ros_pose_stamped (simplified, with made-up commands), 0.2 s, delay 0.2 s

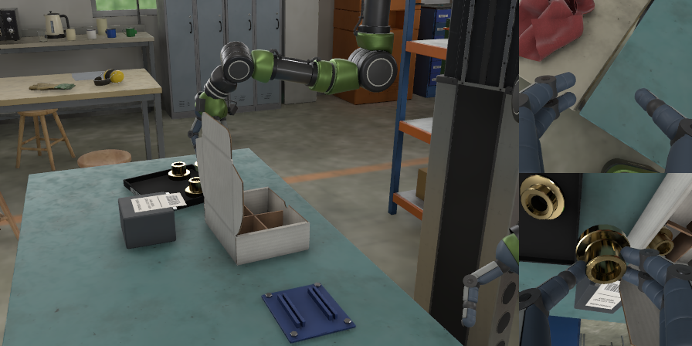R 462 -391 145, 23 14 -96, -26 96 7, 32, tips 0 -26 144, 12 23 146, -12 23 146. L 478 387 99, 69 9 -71, 17 -99 4, 62, tips 0 40 145, 12 -39 147, -12 -39 147. Base. Camera 1099 670 562, -56 -75 -36, -80 60 -1
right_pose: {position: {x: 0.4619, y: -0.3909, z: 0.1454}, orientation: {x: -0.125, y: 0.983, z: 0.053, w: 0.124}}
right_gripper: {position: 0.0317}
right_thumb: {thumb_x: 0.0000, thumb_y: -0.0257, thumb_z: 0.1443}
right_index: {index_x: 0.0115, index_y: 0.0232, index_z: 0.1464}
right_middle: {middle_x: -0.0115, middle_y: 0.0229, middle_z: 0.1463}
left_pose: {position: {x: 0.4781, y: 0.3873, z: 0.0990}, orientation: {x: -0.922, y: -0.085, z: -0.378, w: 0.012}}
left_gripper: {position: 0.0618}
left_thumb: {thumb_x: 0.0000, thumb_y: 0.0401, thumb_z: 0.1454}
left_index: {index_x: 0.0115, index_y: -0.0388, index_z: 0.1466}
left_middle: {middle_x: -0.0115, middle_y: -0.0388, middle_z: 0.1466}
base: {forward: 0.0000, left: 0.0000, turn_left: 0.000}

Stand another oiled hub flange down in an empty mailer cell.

right_pose: {position: {x: 0.4796, y: -0.2595, z: 0.1272}, orientation: {x: -0.129, y: 0.983, z: 0.057, w: 0.119}}
right_gripper: {position: 0.0168}
right_thumb: {thumb_x: 0.0000, thumb_y: 0.0025, thumb_z: 0.1321}
right_index: {index_x: 0.0115, index_y: 0.0002, index_z: 0.1374}
right_middle: {middle_x: -0.0115, middle_y: 0.0010, middle_z: 0.1385}
left_pose: {position: {x: 0.4781, y: 0.3872, z: 0.0990}, orientation: {x: -0.922, y: -0.085, z: -0.378, w: 0.012}}
left_gripper: {position: 0.0621}
left_thumb: {thumb_x: 0.0000, thumb_y: 0.0402, thumb_z: 0.1459}
left_index: {index_x: 0.0115, index_y: -0.0391, index_z: 0.1470}
left_middle: {middle_x: -0.0115, middle_y: -0.0391, middle_z: 0.1470}
base: {forward: 0.0001, left: 0.0002, turn_left: 0.000}
